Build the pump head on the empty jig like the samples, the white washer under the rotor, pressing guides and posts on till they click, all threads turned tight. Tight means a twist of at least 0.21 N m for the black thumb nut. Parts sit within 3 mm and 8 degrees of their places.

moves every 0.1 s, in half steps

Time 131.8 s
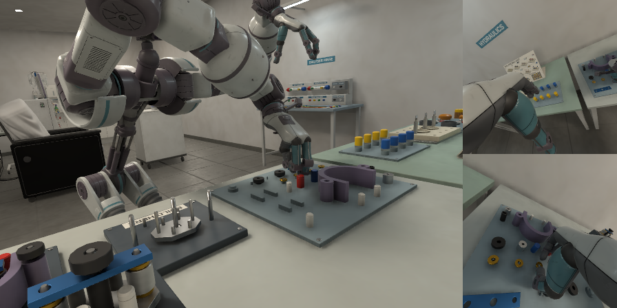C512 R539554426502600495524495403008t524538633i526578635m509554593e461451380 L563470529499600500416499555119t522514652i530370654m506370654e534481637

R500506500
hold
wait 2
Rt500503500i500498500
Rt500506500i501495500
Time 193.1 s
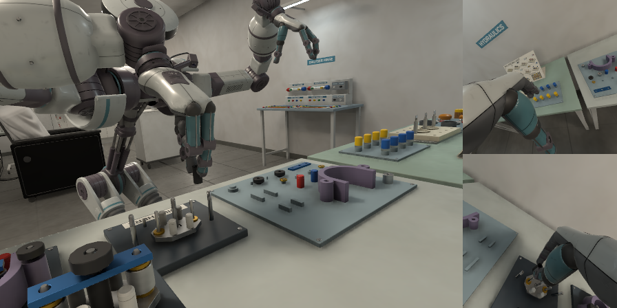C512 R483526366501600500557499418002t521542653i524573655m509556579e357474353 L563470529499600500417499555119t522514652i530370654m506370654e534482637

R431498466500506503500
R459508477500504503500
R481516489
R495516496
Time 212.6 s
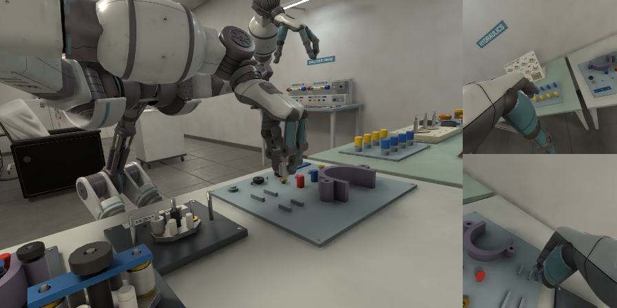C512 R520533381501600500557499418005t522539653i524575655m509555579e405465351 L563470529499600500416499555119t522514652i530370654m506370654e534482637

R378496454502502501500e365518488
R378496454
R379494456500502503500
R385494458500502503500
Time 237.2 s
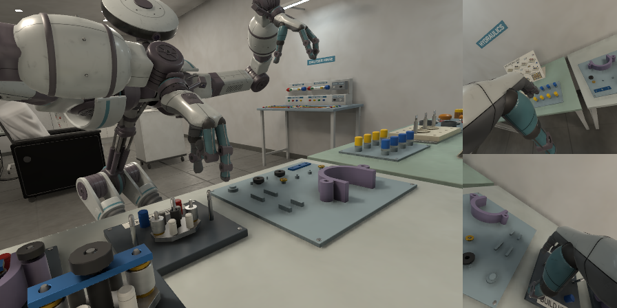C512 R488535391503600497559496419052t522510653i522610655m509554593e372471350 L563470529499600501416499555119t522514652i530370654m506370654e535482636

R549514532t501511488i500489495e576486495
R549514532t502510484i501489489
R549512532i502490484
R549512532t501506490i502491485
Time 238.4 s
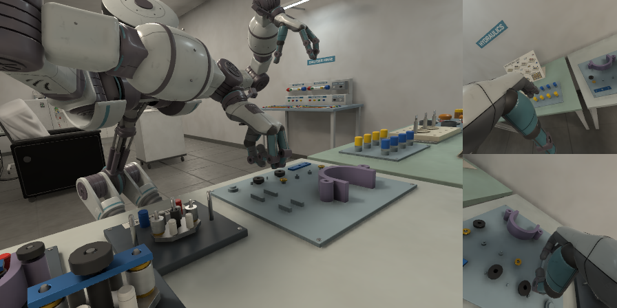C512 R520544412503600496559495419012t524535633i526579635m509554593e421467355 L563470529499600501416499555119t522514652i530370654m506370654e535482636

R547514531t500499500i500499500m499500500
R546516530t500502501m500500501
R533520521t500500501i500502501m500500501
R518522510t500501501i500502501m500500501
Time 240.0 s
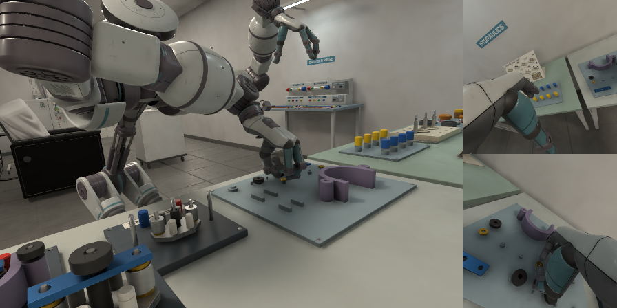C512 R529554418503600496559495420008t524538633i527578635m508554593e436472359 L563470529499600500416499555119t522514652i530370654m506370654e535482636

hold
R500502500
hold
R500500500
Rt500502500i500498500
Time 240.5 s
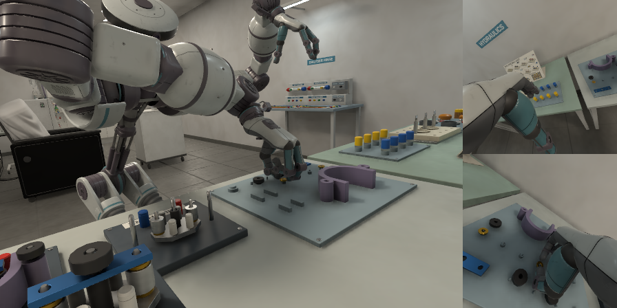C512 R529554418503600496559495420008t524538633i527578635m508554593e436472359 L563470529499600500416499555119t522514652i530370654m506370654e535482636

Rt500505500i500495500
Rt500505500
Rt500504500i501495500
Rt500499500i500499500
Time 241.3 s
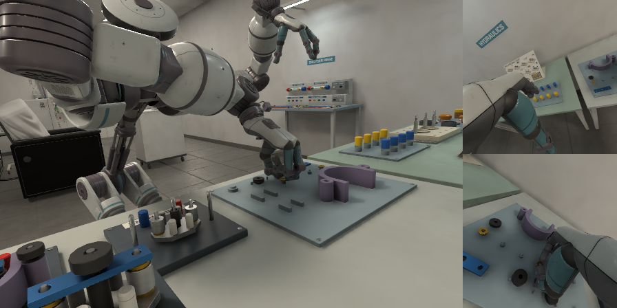C512 R529554418503600496559495420003t524541633i527573635m508554590e436472359 L563470529499600500416499555119t522514652i530370654m506370654e535482636

R500490500t501506498i501495498m500500496
R498478499m500500496
R494466495m500500496e486474498
R483460486 Le500500500
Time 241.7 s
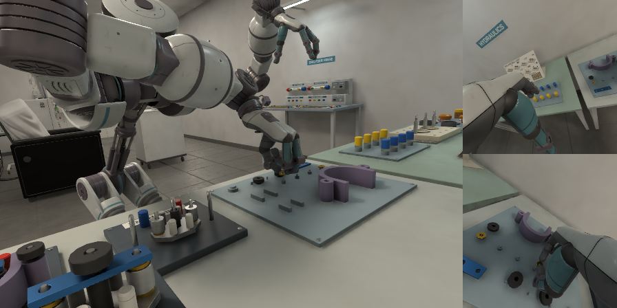C512 R528549417503600496559495420002t525541633i527574636m508554585e435469359 L563470529499600500416499555119t522514652i530370654m506370654e535483636

R456466459m500500496
R430474431
R414482416m500500496
R412480412
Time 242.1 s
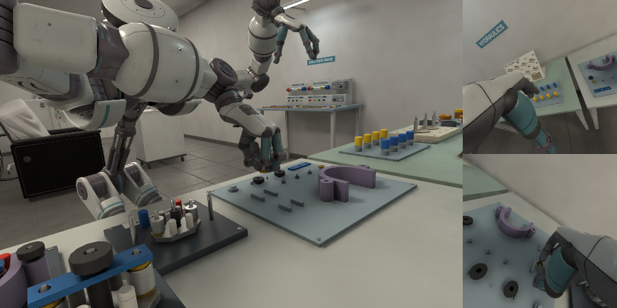C512 R513543402503600496559495420002t525541633i527574636m509554581e413467352 L563470529499600500417499555119t522514652i530370654m506370654e535482636

R411482414m500501498e350510477
R412484415e345510486
R414482416500498500500e345522497
R413482414e349528509
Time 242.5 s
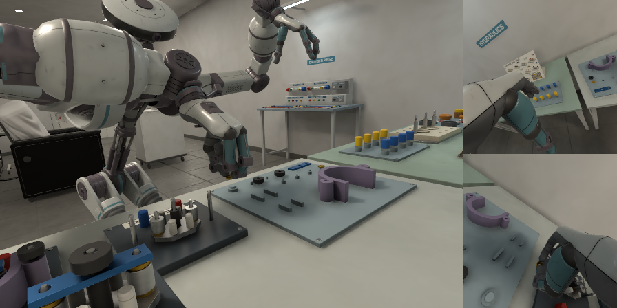C512 R494539383504600496560495420003t525541633i527574636m509555579e380471349 L563470529499600500416499555119t522514652i530370654m506370654e535482636

R412482412
R412484415i501494497m500501499
R415484418
R418486420
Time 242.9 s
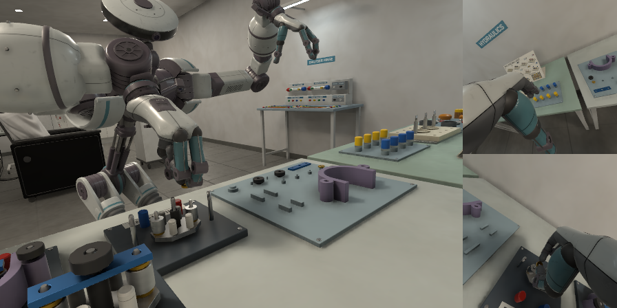C512 R475535365504600496560495420003t525541633i527573635m508556578e348480355 L563470529499600500417499555119t522514652i530370654m506370654e535482636

R433496434
R451510452
R474522472
R491528489
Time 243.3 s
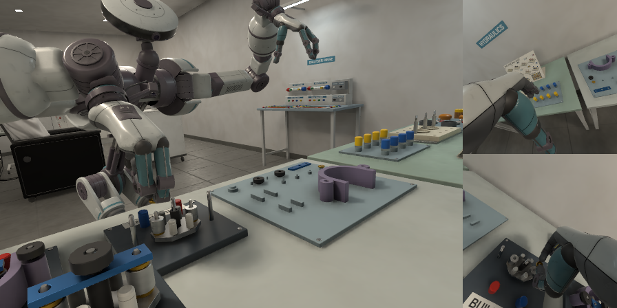C512 R465538356504600496560495420003t525541633i527573635m508556578e333486361 L563470529499600500416499555119t522514652i530370654m506370654e535482636

R500520497
R500510500
hold
R500502500
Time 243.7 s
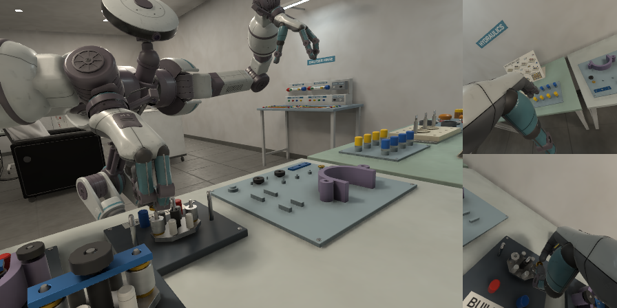C512 R465540355503600496560495420003t525541633i527573635m508556578e332487361 L563470529499600500416499555119t522514652i530370654m506370654e535482636

hold
hold
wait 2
R499508502499500502500
R499516502
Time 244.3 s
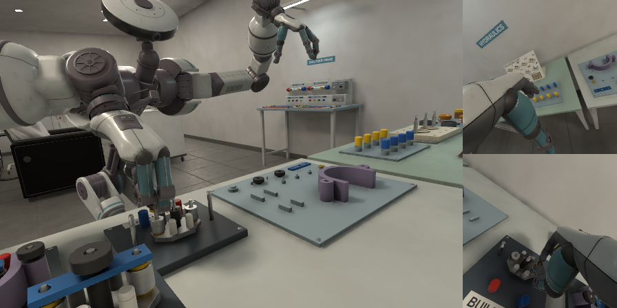C512 R465542356503600496560495420003t525541633i527573635m508556578e333486361 L563470529499600500416499555119t522514652i530370654m506370654e535482636

R500520500497500500500
R500518500
hold
hold
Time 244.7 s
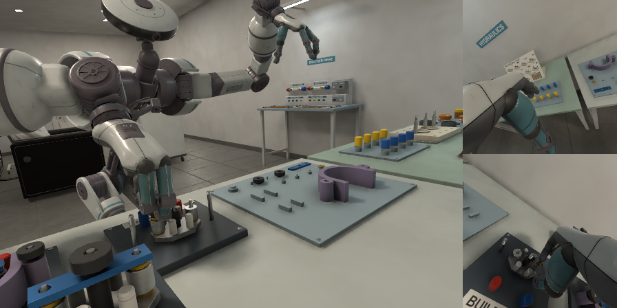C512 R465545355503600494560494420003t525541633i527573635m508556578e333487361 L563470529499600500416499555119t522514652i530370654m506370654e535482636

hold
Rt500503499i501497499
R500502500t501500500i500499500
Rt500499500i500501500
hold
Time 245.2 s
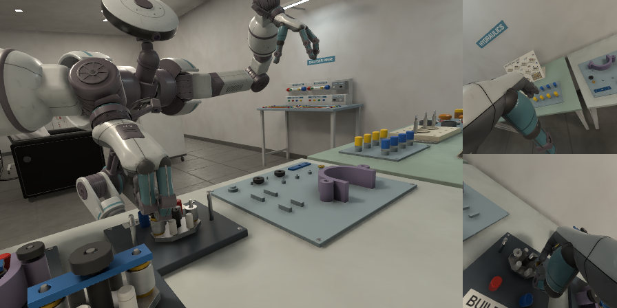C512 R465545356503600494560494420004t525540633i527574636m508556578e333487361 L563470529499600500416499555119t522514652i530370654m506370654e535482636

Rt500498500i500502500
Rt499497500i499504500m500499505
Rt499498500m500498509
Rm500498509
Rm500500509
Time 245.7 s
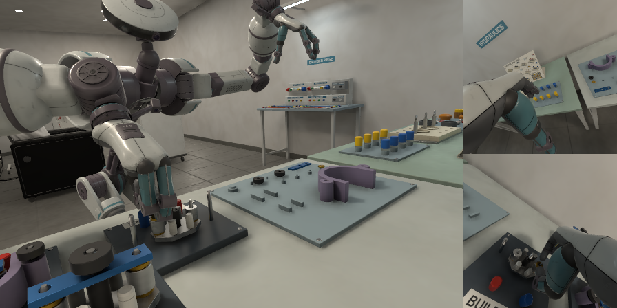C512 R465545356503600494560494420007t524538633i526578636m508554586e333487361 L563470529499600500416499555119t522514652i530370654m506370654e535482636

hold
R503488503m500501504
R509466508
R532462528502494501500m500500501
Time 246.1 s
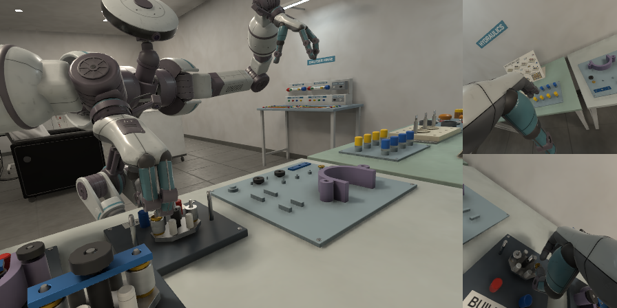C512 R466541356503600495560494420008t524538633i526578636m509554592e334486360 L563470529499600500416499555119t522514652i530370654m506370654e535482636

R565478557502484501500m500500501
R590498579500478500500
R599508587500476500500
R599510587500476500500e620446469
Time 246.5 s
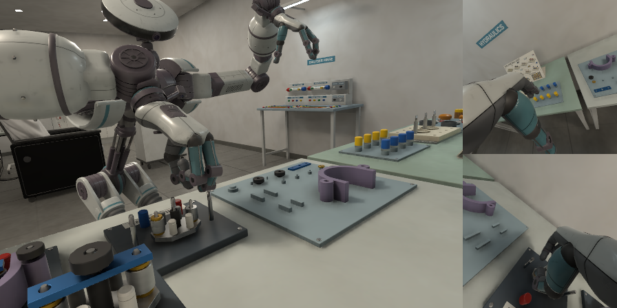C512 R483539372503600495571495430008t524538633i526578636m509554593e353481353 L563470529499600501416499555119t522514652i530370654m506370654e535482636

R598508586500478500500e627440476
R596504587501478498500e628458484
R598510588501476498500e624476489
R598508586501476498500e625478497
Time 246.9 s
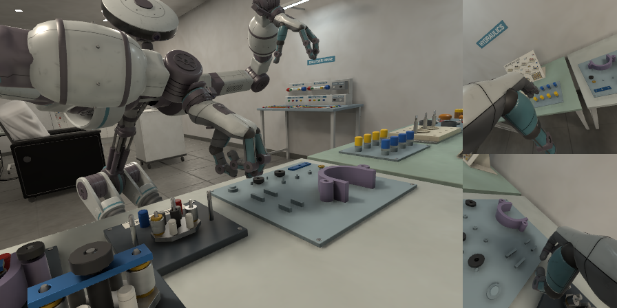C512 R505541391504600496582495443008t524538633i526578636m509554593e382471349 L563470529499600501416499555119t522514652i530370654m506370654e535482636

R598510586501476498500e628484506
R599508587501476498500e625486512
R599508587501478498500e625488519
R598510586501478498500e619494525
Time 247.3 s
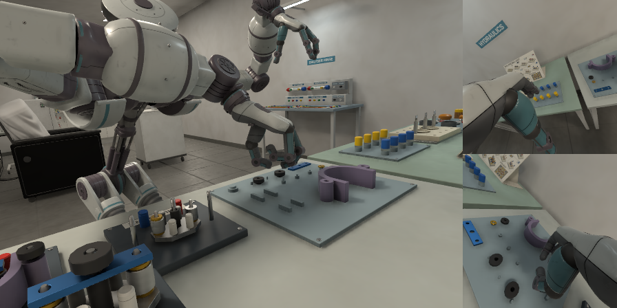C512 R523543408504600497590495456008t524538633i526578636m509554593e411467352 L563470529499600501416499555119t522514652i530370654m506370654e535482636

R601506585501476498500e612496529
R598508586501476498500e610502535 Le499498504
R596508584500478497500e605504538
R590504576501480496500e595504540 Le495494503
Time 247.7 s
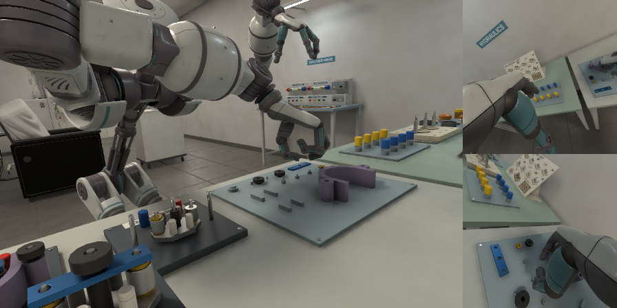C512 R548545429504600498597495475008t524538633i526578636m509554593e436466360 L563469529500600500416499555119t522514652i530370654m506370654e535482636

R574508565501482498500
R555506546501486498500
R533520526501492498500
R518518510
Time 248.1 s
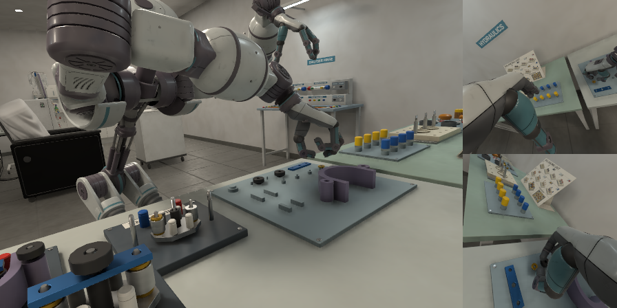C512 R560548440504600499599496485008t524538633i526578636m509554593e449469367 L563470529499600500416499555119t522514652i530370654m506370654e535482636

R506514502
R501506498
R500502497
hold
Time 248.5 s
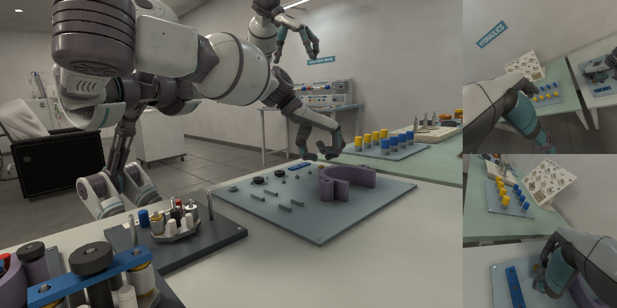C512 R561550441505600499599495485008t524538633i526578636m509554593e450470367 L563470529499600500416499555119t522514652i530370654m506370654e535482636

hold
R500500500
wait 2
R500512500
R502524501
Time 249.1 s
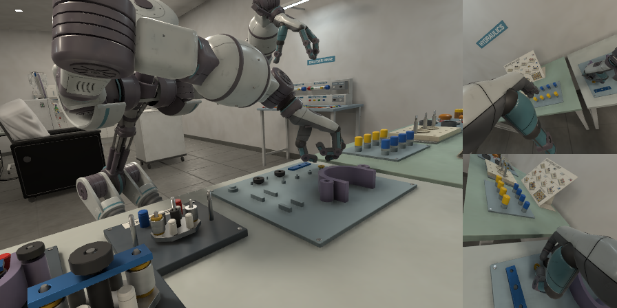C512 R561552441505600499599495485008t524538633i526578636m509554593e450471367 L563470529499600500416499555119t522514652i530370654m506370654e535482636

R502524501
R500514500
R498506499
hold
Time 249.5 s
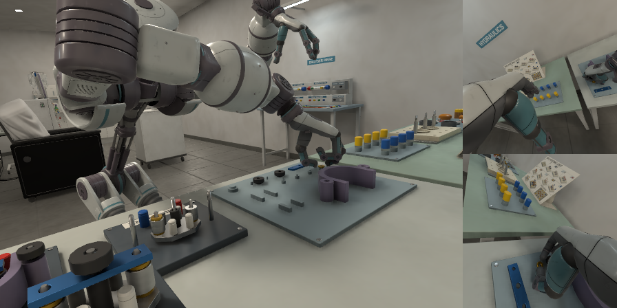C512 R561554441505600499599495485008t524538633i526578636m509554593e451473367 L563470529499600500416499555119t522514652i530370654m506370654e535482636

R500500500
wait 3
Rt500504500i500496500
Rt500505500i501495500
Ri501495500
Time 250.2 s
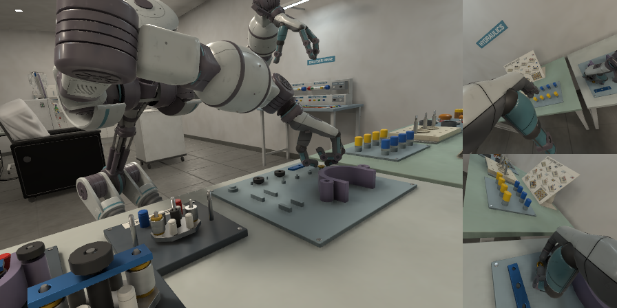C512 R561554441505600499599495485004t524541633i526575636m509554593e451473367 L563470529499600500416499555119t522514652i530370654m506370654e535482636

Rt500503500i501494500
Rt500499499i500498499
Rt500501498i500497497m500500498
Rt501504497i501496496m500499496
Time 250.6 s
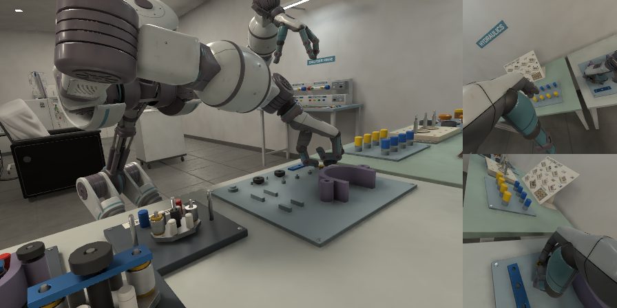C512 R561554441505600499599495485003t524541634i527573636m509554593e451473367 L563470529499600500416499555119t522514652i530370654m506370654e535482636

Rt501505498
R500494500t501506498i501495498m500500496
R500484500m500500496
R495472496m500500496
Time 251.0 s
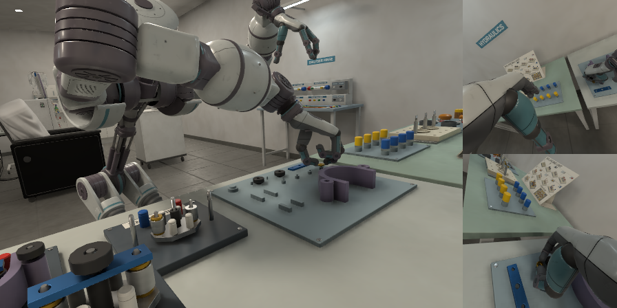C512 R561553441505600499599495485003t524541633i527573635m509554588e451472367 L563470529499600500416499555119t522514652i530370654m506370654e535482636

R488462489500502500500m500500496e481470494
R465462470500508500500
R434474442500518500500m500500496
R414484419500524500500
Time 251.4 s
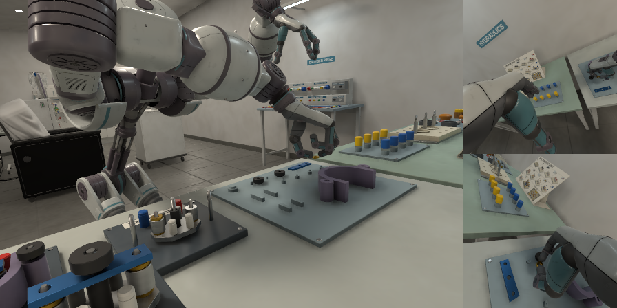C512 R554546434505600499597495478003t524541633i527573635m509554583e441468363 L563470530499600500416499555119t522514652i530370654m506370654e535483636

R404488413500526500500m500500497e397492457
R402490412500526500500m500501498e391492460 Le496496502
R404490413499526502500e387496465
R405490414500526503500e388502471 Le496496502
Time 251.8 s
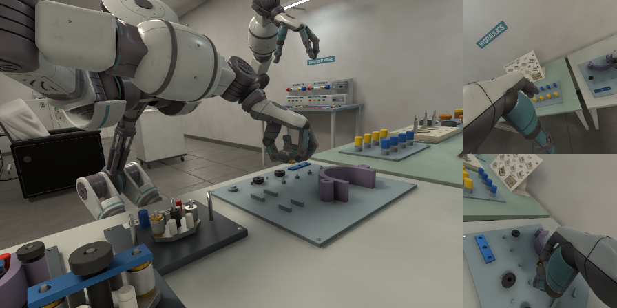C512 R533543415506600498591493460003t524541633i527573635m509555580e417467354 L563469529499600500417499555119t522514652i530370654m506370654e535482636

R404494413500526503500m500501499e385510476
R405488411499526502500e384508484
R402492412500526503500e383514491
R404490413500526503500e381512497
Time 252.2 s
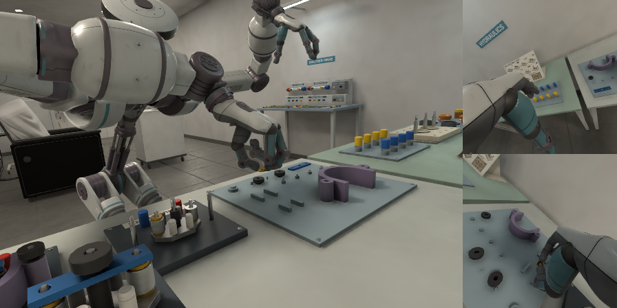C512 R512541396505600498582494443003t524541633i527573635m509556579e391470349 L563470529499600500417499555119t522514652i530370654m506370654e534482636

R405488411499526502500e378516502
R405488411499526502500e380520509
R404490413500526503500
R413490421499524502500
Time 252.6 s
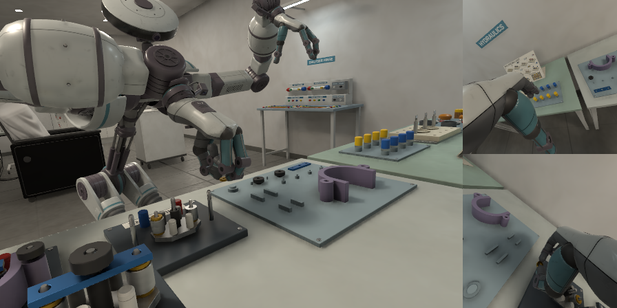C512 R493539379505600497571494430003t524541633i527573635m509556579e364475351 L563470529499600500417499555119t522514652i530370654m506370654e535482636

R428494434499520502500
R449502452500516503500
R470512471500510503500
R486516485499504502500
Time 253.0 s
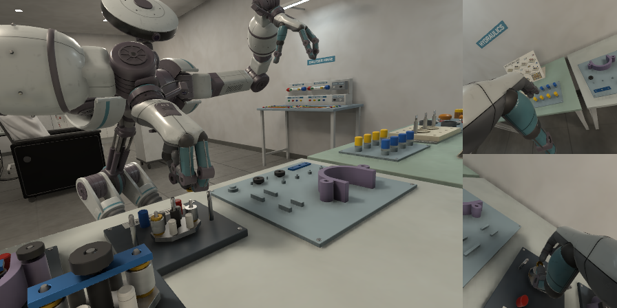C512 R479538366504600497561495421003t524541633i527573635m509556579e350480354 L563469529499600500416499555119t522514652i530370654m506370654e535482636

R495512493
R500506497
R500504500
hold
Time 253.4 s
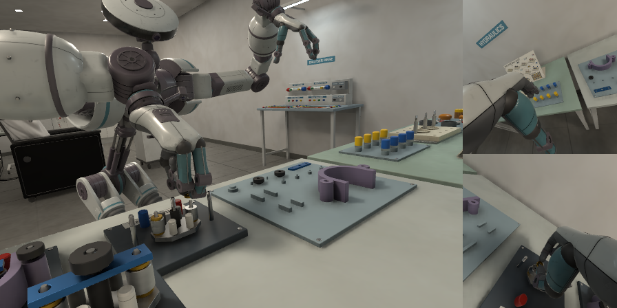C512 R478540365503600496560495420003t524541633i527573635m509556579e349481354 L563470529499600500416499555119t522514652i530370654m506370654e535482636

hold
hold
R501504498502500504500
R503508497502500507500
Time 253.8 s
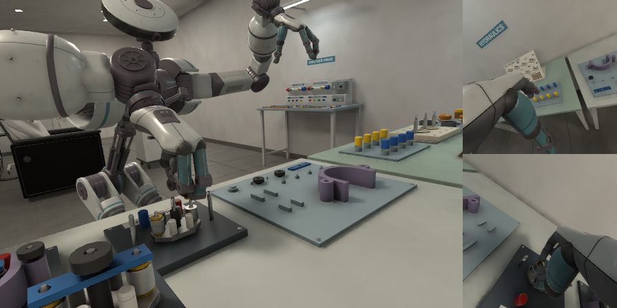C512 R478541365501600497560497420003t524541633i527573635m509556579e350480354 L563470529499600500416499555119t522514652i530370654m506370654e535482636

R503514500500500506500
R500518500
R500518500
R500514500e503498500
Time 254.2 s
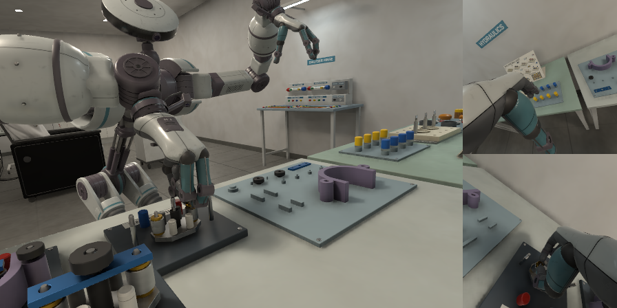C512 R478545365500600497560498420003t524541633i527573635m509556579e352481353 L563470529499600500416499555119t522514652i530370654m506370654e535482636

Re503496500
hold
hold
hold
Rt501505498i500496499
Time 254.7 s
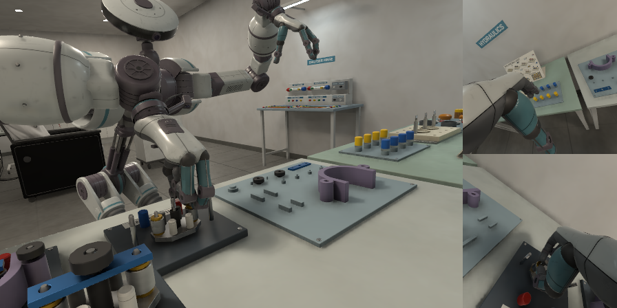C512 R478545365500600497560498420003t524541633i527573635m509556579e352480353 L563470529499600500416499555119t522514652i530370654m506370654e534482636

Rt500502499i500499499
Rt500499500i500501500
hold
Rt500498500i500501500
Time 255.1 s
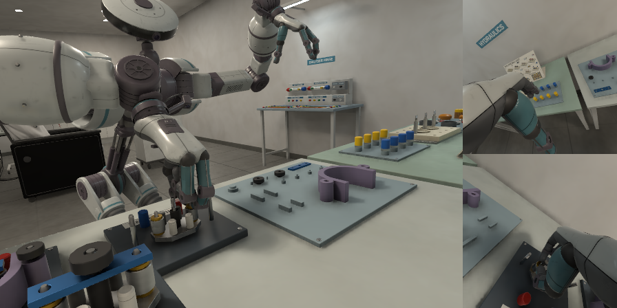C512 R478545365500600497560498420004t524540633i527574635m509556579e352480353 L563470529499600500416499555119t522514652i530370654m506370654e534482636

Rt500497500i499504500m500499505
Rt500498500m500498509
Rm500498509
R500498500m500500508
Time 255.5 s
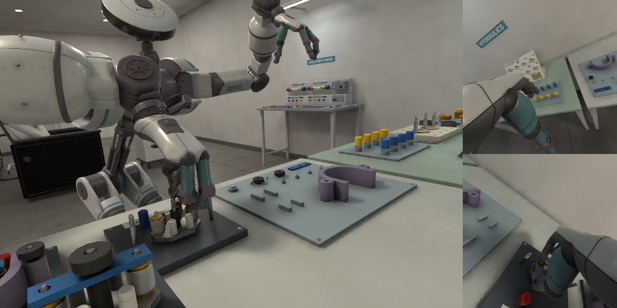C512 R478545365500600497560498420007t524538633i526578635m509554587e352480353 L563470529499600500416499555119t522514652i530370654m506370654e534482636

R500484500m500501505
R500466500m500501504
R500446500
R498436499
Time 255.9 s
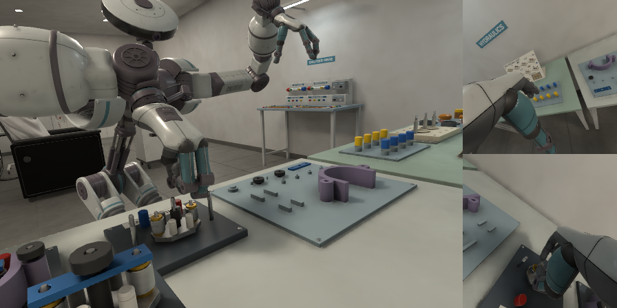C512 R478538365500600497560497420008t524538633i526578636m509554592e351479354 L563470529499600500416499555119t522514652i530370654m506370654e534482636

R498448499
R500468500
R500484500
hold
